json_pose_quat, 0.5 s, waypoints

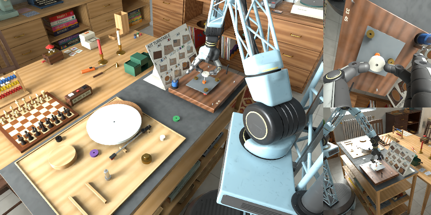R 350 -565 959, 2 -1 -100, 100 0 2, 34, tips 0 -31 159, 30 105 172, 0 27 160, -30 96 176. Base. Camera 223 590 1709, 25 -70 -67, -95 -32 -1
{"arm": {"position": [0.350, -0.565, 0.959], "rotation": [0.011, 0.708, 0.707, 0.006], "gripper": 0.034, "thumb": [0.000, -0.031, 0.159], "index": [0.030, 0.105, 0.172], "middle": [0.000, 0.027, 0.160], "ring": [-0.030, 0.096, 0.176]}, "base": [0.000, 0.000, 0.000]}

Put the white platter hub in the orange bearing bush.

{"arm": {"position": [0.354, -0.567, 0.947], "rotation": [-0.017, 0.708, 0.706, -0.027], "gripper": 0.019, "thumb": [0.000, -0.018, 0.153], "index": [0.030, 0.109, 0.169], "middle": [0.000, 0.010, 0.152]}}
